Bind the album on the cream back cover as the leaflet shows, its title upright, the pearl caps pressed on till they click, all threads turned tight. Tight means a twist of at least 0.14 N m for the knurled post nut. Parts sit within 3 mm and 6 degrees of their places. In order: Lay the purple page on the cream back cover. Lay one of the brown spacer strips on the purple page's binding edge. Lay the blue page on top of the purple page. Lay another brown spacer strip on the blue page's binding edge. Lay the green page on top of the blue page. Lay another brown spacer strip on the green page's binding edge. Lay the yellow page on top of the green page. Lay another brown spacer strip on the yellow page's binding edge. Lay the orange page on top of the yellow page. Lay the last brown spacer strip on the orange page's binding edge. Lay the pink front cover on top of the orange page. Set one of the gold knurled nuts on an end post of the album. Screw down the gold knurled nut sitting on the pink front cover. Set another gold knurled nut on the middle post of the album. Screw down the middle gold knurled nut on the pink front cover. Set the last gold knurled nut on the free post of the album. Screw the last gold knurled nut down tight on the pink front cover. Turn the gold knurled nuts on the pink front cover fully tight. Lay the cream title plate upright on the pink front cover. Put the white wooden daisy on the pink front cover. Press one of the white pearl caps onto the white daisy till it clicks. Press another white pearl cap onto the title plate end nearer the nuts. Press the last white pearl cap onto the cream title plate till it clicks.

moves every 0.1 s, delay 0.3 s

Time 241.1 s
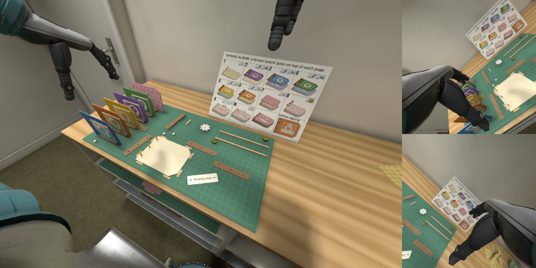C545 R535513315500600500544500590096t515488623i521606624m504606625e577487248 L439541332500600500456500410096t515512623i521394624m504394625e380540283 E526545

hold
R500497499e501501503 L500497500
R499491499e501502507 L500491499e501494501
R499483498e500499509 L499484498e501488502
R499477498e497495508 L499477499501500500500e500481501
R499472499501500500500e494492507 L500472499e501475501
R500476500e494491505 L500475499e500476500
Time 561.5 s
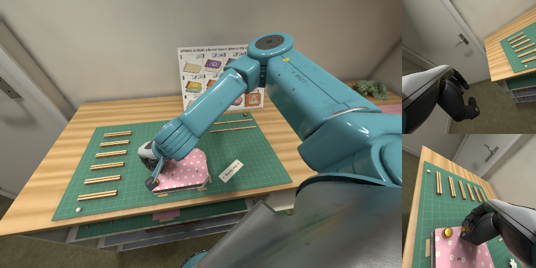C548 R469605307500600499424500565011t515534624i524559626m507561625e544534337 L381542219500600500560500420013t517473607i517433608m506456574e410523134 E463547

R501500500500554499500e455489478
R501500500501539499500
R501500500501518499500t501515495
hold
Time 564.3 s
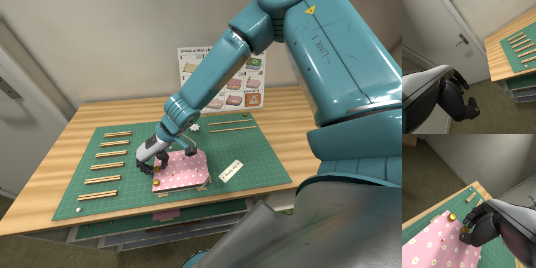C547 R469604307500600500404500473021t515529624i524565626m507565626e542507330 L381542219500600500560500420013t517473607i517433608m506456574e411522134 E463547

R501500500500476500500
R501500501500476500500e509543509
R500500500500470500500
R500501501500457500500
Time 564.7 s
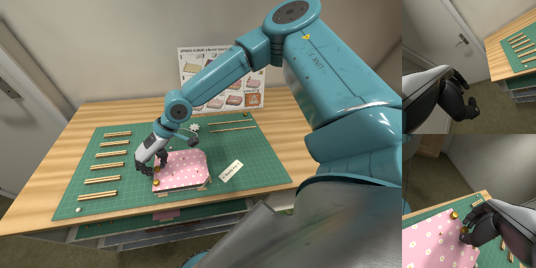C548 R469604306500600500414500449021t515529624i524565626m507565626e549521335 L381542218500600500560500420013t517473607i517433608m506456574e411522134 E463547

R499501500500447500500
R500501500500444500500
R500500500501444500500e452508489
R500500499501444500500
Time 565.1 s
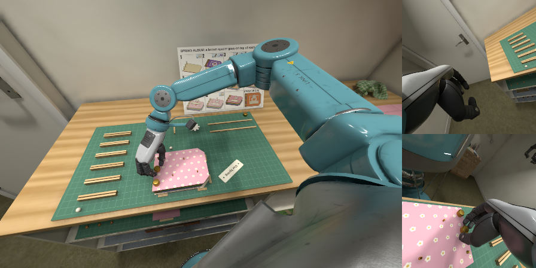C547 R469604307500600500452500412021t515529624i524565626m507565626e547537338 L381542218500600500560500420013t517473607i517433608m506456574e411522134 E463547

R499501499501444499500e450498481
R499501500502444499500e453493479
R499500501502457500500
R500500501502478500500
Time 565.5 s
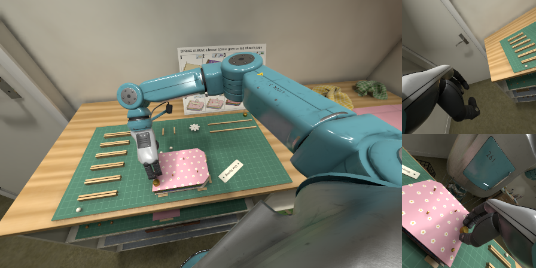C547 R469604307499600499531499405021t515529624i524565626m507565626e529542334 L381542219500600500560500420013t517473607i517433608m506456574e411522134 E463547

hold
hold
hold
R500501500500501500500t500505500i500493500m500494500
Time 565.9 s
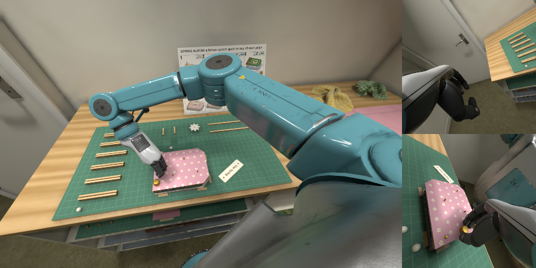C547 R469604307499600499573500432021t515529624i524565626m507565626e516541328 L381542219500600500560500420013t517473607i517433608m506456574e411522134 E463547

R500501500500502500500
R500501500500503500500t500505500i500493499m500494499
R500500500500504500500t501501499i499497499m500499499
R500500500500507500500t501507498i499495498m500497498
R500500500500514500500t502514496i498493498m499494498e508498505
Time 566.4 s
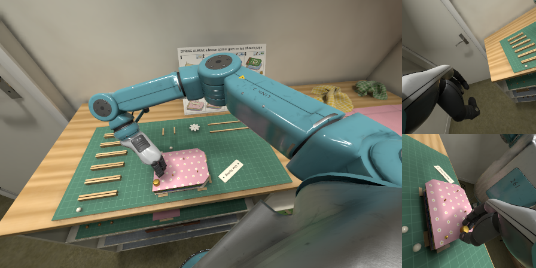C547 R469604307500600500572500431015t515531625i524561626m507561626e516541328 L381542219500600500560500420013t517473607i517433608m506456574e411522134 E463547

R500500500500530500500t502517495i498491497m499492497
R500500500500546500500t502514496i498492498m500495498e534499516
R500500500500553500500m500495498
R500500500499554500500t502515495i498491497e546496515
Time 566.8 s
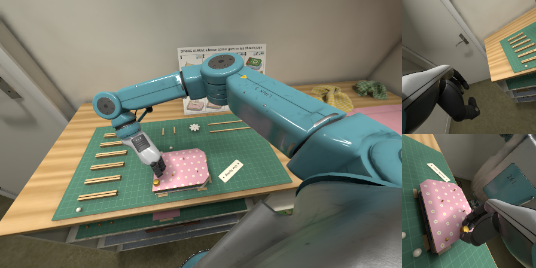C547 R469604307500600500563500423013t514532624i524559626m506559625e518541329 L381542219500600500560500420013t517473607i517433608m506456574e411522134 E463547

R500500500499554501500t503516495
R500500500500554501500e545488508
R500500500500551500500m500494497
R500500501499548501500e529476501
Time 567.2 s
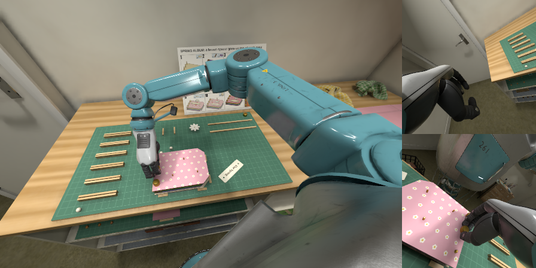C547 R469604307500600501506501400012t514532624i524559626m506559625e534540335 L381542218500600500560500420013t517473607i517433608m506456574e411522134 E463547

R500500500499540501500
R500500500499530501500e504467495
R499500500500523500500
R500500500500521500500
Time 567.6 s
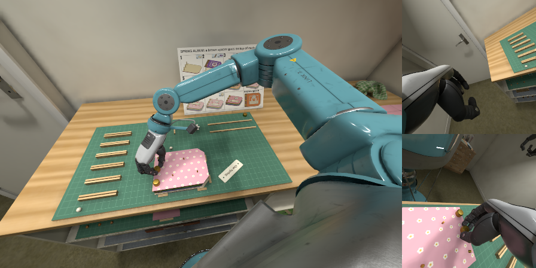C547 R469605307501600501435501424012t514532624i524559626m506559625e550533338 L381542219500600500560500420013t517473607i517433608m506456574e410522134 E463547

R500500499499521500500e496482495
R501500498499524499500e507510503 Le500500500
R500501499500529499500e516534510
R500500500500534500500e514544510
